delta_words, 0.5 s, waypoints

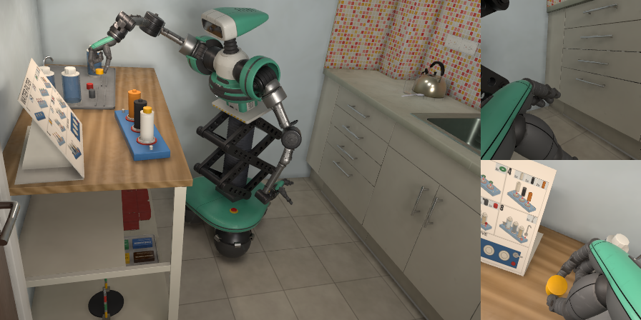R -505 489 1565, 8 94 -32, -96 -1 -27, 13, tips 15 28 124, 15 67 125, 7 45 63, -10 42 56, -22 42 51. L 401 1099 1772, 79 55 28, -3 48 -88, 96, tips 15 12 123, 21 -106 124, 4 -106 125, -13 -107 122, -28 -104 102. Base. Camera 1532, 6 47 88, 99 -12 0

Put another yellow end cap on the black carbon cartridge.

R right 87 down 1 near 90 ccw 20 close 13t501510498i501489498m500500500r500500500l501500501 L right 0 tipaway 0 B500500500
